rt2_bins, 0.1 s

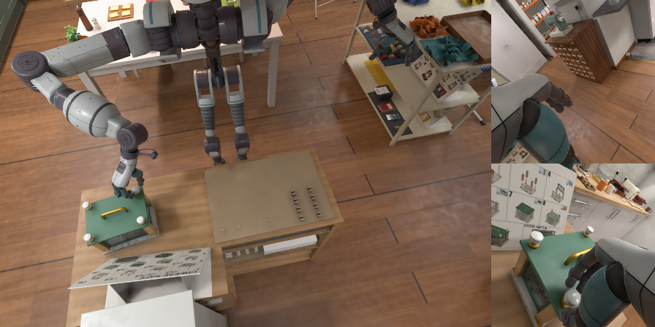R 610 -376 186, -2 -1 -100, 72 -70 -1, 33, tips 21 31 153, 34 84 154, 9 85 154. L 266 739 409, 0 1 -100, -38 -92 -1, 119, tips 22 14 152, 30 -130 154, 6 -130 154. Base. Camera 1173 58 1210, -52 3 -86, 12 99 -4

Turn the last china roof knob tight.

0 128 128 128 127 128 165 185 128 129 127 127 129 127 128 128 128 128 128 128 128 128 128 0 128 128 128 128 128 128 128 128 128 128 128 128
